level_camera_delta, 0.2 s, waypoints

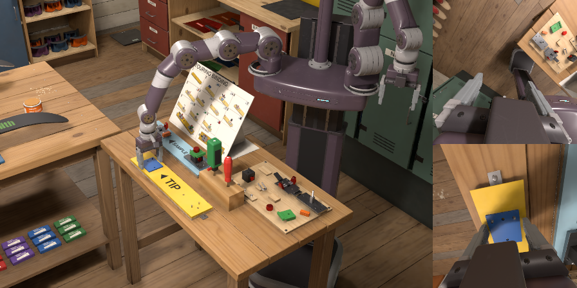R -262 1326 1891, 0 100 0, 81 0 58, 76. L 597 917 1652, 1 100 0, -92 0 39, 94. Base. Camera 1346, 0 55 84, 100 0 0

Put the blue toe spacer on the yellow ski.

R500482500500500500500 L500500500 B500500500
